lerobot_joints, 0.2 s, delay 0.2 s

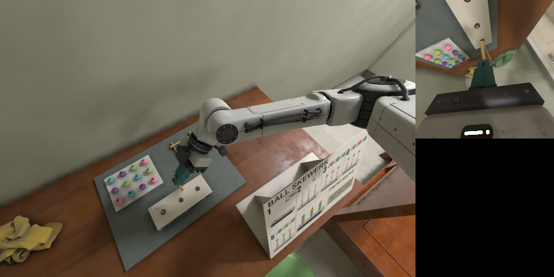R joints 60 66 -112 127 88 -53 -25, 664 166 179, -20 68 -71, -97 -4 24, 2. Torso joints 562. Base. Head -30 60. Camera 500 162 667, 43 -25 -87, -50 -87 0
{"j1.pos": 60.0, "j2.pos": 65.8, "j3.pos": -112.0, "j4.pos": 127.2, "j5.pos": 87.9, "j6.pos": -52.9, "j7.pos": -25.0, "grip.pos": 2, "t1.pos": 562.4, "forward.pos": 0.0, "left.pos": 0.0, "turn_left.pos": 0.0, "pan.pos": -30.1, "tilt.pos": 60.0}

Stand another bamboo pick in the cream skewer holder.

{"j1.pos": 58.9, "j2.pos": 61.9, "j3.pos": -118.3, "j4.pos": 124.6, "j5.pos": 81.7, "j6.pos": -49.9, "j7.pos": -44.5, "grip.pos": 0, "t1.pos": 562.5, "forward.pos": 0.0, "left.pos": -0.1, "turn_left.pos": 0.0, "pan.pos": -30.1, "tilt.pos": 60.0}
